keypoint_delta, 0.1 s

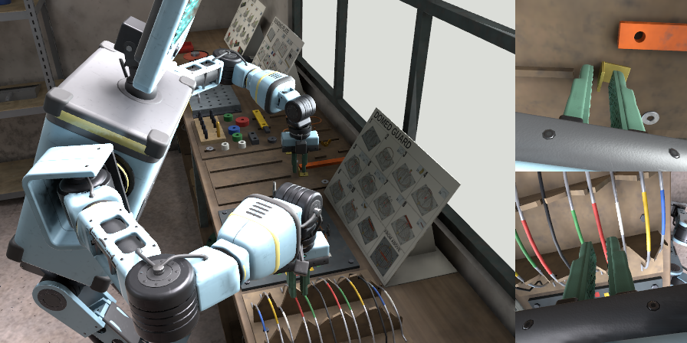R 53 744 758, 1 100 0, -97 1 -23, 13. L 100 842 1394, -1 100 0, 100 1 4, 18. Base. Camera 868, -2 52 85, 100 4 0

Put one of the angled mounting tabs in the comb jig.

R500500500500501501500501501 L500500500482500499518500501 B500500500
